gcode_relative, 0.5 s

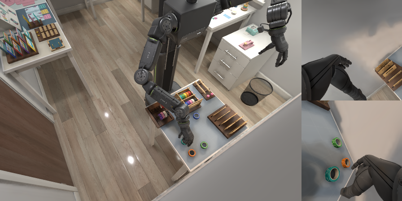R 606 -382 59, 10 -35 -93, 98 18 4, 39, tips 13 4 105, 13 74 106, 5 37 62, -9 34 56, -18 33 50. L 562 91 437, 0 0 -100, -100 0 0, 81, tips 13 10 103, 18 -89 104, 3 -90 105, -11 -90 102, -24 -88 86. Base. Camera 760 -722 986, -45 29 -84, 53 85 1

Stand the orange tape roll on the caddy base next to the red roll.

T1 G91 G1 X51.7 Y8.4 Z-25.0 A-14.2 B-0.9 C2.3 S38.5
T2 G91 G1 X0.2 Y1.1 Z-0.1
